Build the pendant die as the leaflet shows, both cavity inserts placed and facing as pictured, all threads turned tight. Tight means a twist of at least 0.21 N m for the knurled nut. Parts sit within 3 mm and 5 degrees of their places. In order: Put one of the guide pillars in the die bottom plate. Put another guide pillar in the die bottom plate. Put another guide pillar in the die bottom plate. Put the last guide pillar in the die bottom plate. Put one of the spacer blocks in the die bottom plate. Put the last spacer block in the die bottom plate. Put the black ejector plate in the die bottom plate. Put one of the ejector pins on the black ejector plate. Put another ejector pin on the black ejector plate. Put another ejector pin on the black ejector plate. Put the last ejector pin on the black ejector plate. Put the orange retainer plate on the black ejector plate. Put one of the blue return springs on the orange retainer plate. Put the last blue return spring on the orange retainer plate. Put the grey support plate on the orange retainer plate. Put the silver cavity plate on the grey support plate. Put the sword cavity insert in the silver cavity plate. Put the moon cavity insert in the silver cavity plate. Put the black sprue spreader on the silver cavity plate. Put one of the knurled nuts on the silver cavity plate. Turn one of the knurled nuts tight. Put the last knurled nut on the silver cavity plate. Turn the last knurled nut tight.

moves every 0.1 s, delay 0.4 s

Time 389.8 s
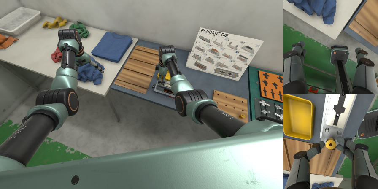C560 R534671379500600500493500400030t500476646i512523646m488523646e548604300 L422646374500600500599500514126t500575645i512426647m488426647e433592294

R501499498500506500500t500500499i500496500m500496500
R501499498500514500500t500502499i500499500m500501500
R501499497500524500500t500506498i500498499m500498499
R501498498501537500500t500511497i500495498m500495498
R501499498500548500500t500512496i500494498m500493498
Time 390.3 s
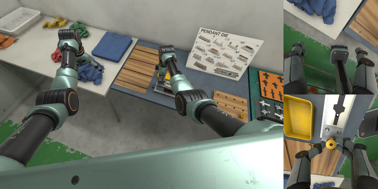C560 R534671379500600500490500401023t500479646i512519646m488519646e548604301 L422646374500600500599500514126t500575645i512426647m488426647e433592294

R501499497500552500500t500511496i500494498m500493498
R500499497500553500500t500511496i500493498m500492498
R500499497500553500500
R500498497500554500500t500512496i500493498m500492498
R500499497500554500500
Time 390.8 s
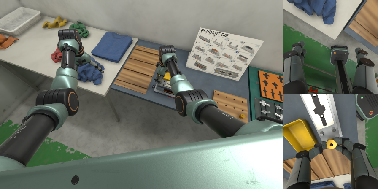C560 R534671379500600500433500426018t500482645i512517645m488518646e548604300 L422646374500600500599500514126t500575645i512426647m488426647e433592294

R500499497500554500500
R500499497500552500500
R500499498500553500500
R499499498500554500500
R499499498501553500500
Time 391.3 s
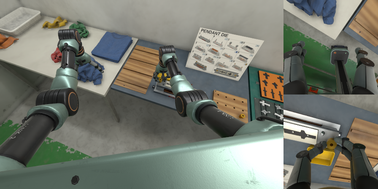C560 R535671379500600500401500516017t500483645i512517646m488518646e548604300 L422646373500600500599500514126t500575645i512426647m488426647e433592294

R500499498501552500500
R500499498500553500500
R500499499500554500500
R500499499500553500500
R500499499500553500500
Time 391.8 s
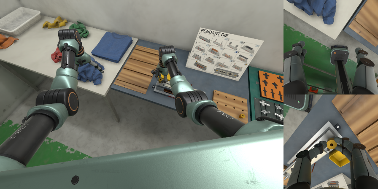C560 R534671378500600500458500591017t500483645i512517646m488518646e548605300 L422646374500600500599500514126t500575645i512426647m488426647e433592294

R500499499500554500500
R500499499500553500500
R501499499500552500500
R501499499500554500500
R501499499500554500500
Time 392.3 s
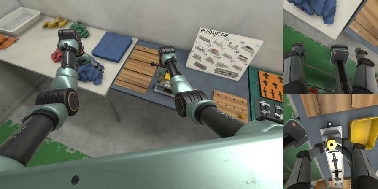C560 R534671379500600500554500584017t500483645i512517646m488518646e548604300 L422646374500600500599500514126t500575645i512426647m488426647e433592294

R501499499501554500500
R501499498501554500500
R501499498500553500500
R501499498500553500500
R501499498500554500500
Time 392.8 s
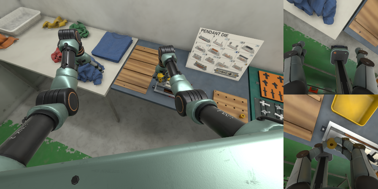C560 R534671379500600500600500501017t500483645i512517646m488518646e548604300 L422646374500600500599500514126t500575645i512426647m488426647e433592294

R501499498500549500500
R501499498500532500500
hold
hold
hold
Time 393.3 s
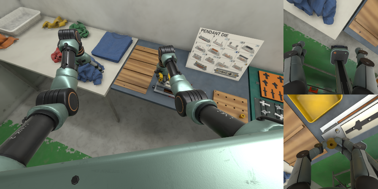C560 R534671379500600500557500418017t500483645i512517646m488518646e548604300 L422646373500600500599500514126t500575645i512426647m488426647e433592294

Rt500505498i500496499m500496499
R501499497500499501500t500499500i500499500m500499500
R500499497500497501500t500499500i500502500m500502500
R500499498500494500500t500498500i500503500m500503500
R500499498500486500500t500497500i500505500m500505500
R500499498500476500500
R500498498500463500500i500502500m500501500
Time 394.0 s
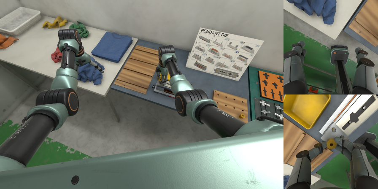C560 R534671379500600500540500408019t500481645i512517646m488518646e548604300 L422646373500600500599500514126t500575645i512426647m488426647e433592294

R500498498500453500500
R500498498500448500500
R500499498500446500500t500499500m500501500
R500499498500446500500i500501501
R500499498501447500500
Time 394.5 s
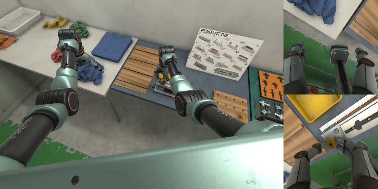C560 R534671379500600500571500429027t500477646i512521646m488522646e548604300 L422646374500600500599500514126t500575645i512426647m488426647e433592294

R500498498501446500500t500499500
R500498498500447500500
R501498498500447500500
R501499498500447500500
R501499499500447500500
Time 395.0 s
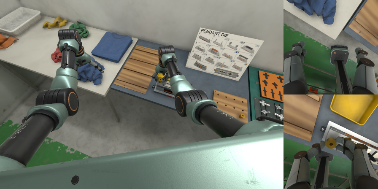C560 R534671379500600500598500520029t500477646i512522647m488522646e548604300 L422646374500600500599500514126t500575645i512426647m488426647e433592294

R501498499500446500500
R501498499500446500500
R501499498500447500500
R501499499500447500500
R501499499500446500500
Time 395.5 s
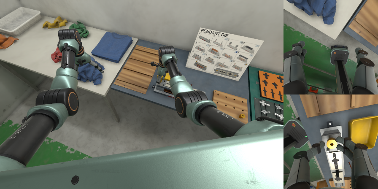C560 R534671378500600500537500593029t500476646i512523647m488523646e548605300 L422646374500600500599500514126t500575645i512426647m488426647e433592294

R501498499500447500500
R501499498500446500500
R501499499500447500500
R501499499500447500500
R500498499500447500500
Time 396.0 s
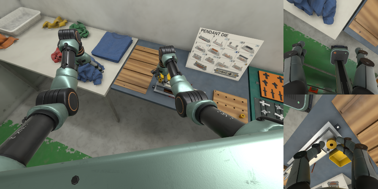C560 R534671379500600500442500581029t500476646i512523647m488523646e548604300 L422646374500600500599500514126t500575645i512426647m488426647e433592294

R500499499500446500500
R500499499500447500500
R500499499500447500500
R500498499500446500500
R500498499500450500500
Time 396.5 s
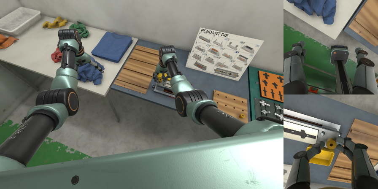C560 R535671379500600500400500494029t500476646i512523647m488523646e548604300 L422646374500600500599500514126t500575645i512426647m488426647e433592294

R500499498500469500500
R500499498500489500500
hold
hold
R500499499501501500500t500504500i500495500m500497501
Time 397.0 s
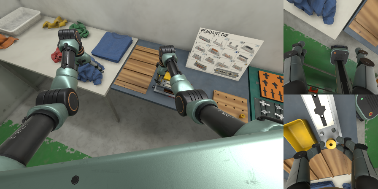C560 R534671379500600500449500414029t500476646i512523647m488523646e548604301 L422646374500600500599500514126t500575645i512426647m488426647e433592294

Rt500505500i500494500m500496501
R500499498500501500500t500505500i500494500m500496500
R501498498500502500500t500505500i500494500m500494500
R501499498500504500500t500500499i500494500m500494500
R500499498500506500500i500499500
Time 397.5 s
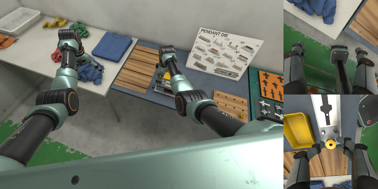C560 R534671379500600500458500409028t500477646i512522647m488522646e548604300 L422646374500600500599500514126t500575645i512426647m488426647e433592294

R500499498500514500500t500508497i500494497m500496498
R501499499500524500500t500521492i500487494m500488494
R501499499500536500500t500531485i500479490m500481490
R501498498500546500500t500531484i500477490m500478490
R500498497500551500500i500477489
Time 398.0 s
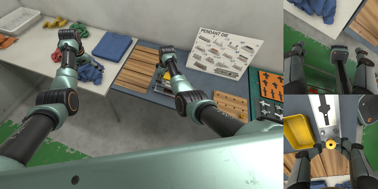C560 R534671379500600500452500412020t500479646i512516648m488516647e548604300 L422646374500600500599500514126t500575645i512426647m488426647e433592294

R500498497500551500500t500529485m500478490
R500498497501551500500
R500498497501552500500
R500498498500551500500
R500498498500551500500
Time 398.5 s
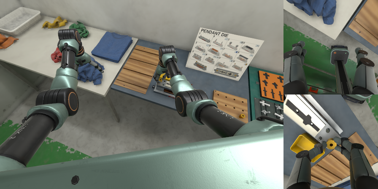C560 R534671379500600500407500463015t500483645i512515646m488516646e548604300 L422646373500600500599500514126t500575645i512426647m488426647e433592294

R500498498500551500500
R500498498500550500500
R500498498500551500500
R500498498500551500500
R500498498500551500500
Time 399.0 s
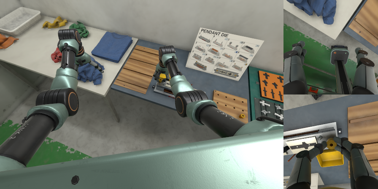C560 R534671378500600500417500555015t500483645i512515646m488516646e548604300 L422646373500600500599500514126t500575645i512426647m488426647e433592294

R500498498500550500500
R500498498500541500500
R501498498500531500500
R501498498500527500500
R501498498500526500500
